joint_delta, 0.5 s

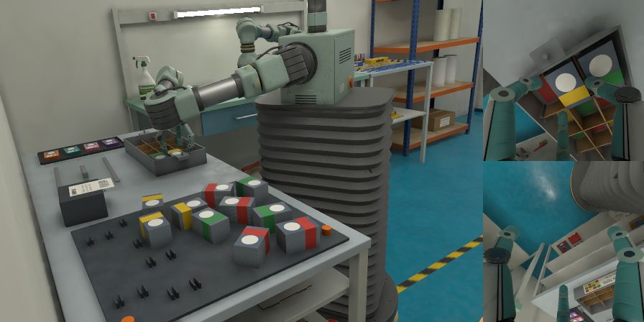R joints 100 48 -82 126 -117 121 134, 384 -204 199, 0 0 -100, 10 100 1, 142, tips 0 -82 147, 71 41 147, -71 41 147. L joints 72 45 -70 111 -145 126 78, 465 231 69, 1 2 -100, 50 87 2, 75, tips 0 46 147, 39 -24 147, -39 -24 147. Torso joints 315. Base. Camera -382 1279 478, 46 -82 -34, -88 -47 -8

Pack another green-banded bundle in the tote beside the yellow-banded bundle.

L568501499501530550481501t500500500i501500500m499500500
